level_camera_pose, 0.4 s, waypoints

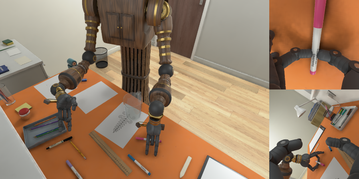R -298 582 474, 60 -3 -80, -44 82 -36, 40, tips 0 -30 129, 23 101 131, 0 28 130, -23 101 131. L 95 800 462, -4 98 -19, 14 19 97, 5, tips 0 13 128, 23 -78 145, 0 -9 129, -23 -78 145. Camera 802, 0 66 75, 100 0 0
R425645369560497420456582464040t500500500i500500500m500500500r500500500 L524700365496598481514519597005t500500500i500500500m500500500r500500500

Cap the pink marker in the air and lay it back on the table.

R425645369560497420456582464039i500502498m500499500r500502498 L524700366496598481514519597009t500503500m500498500
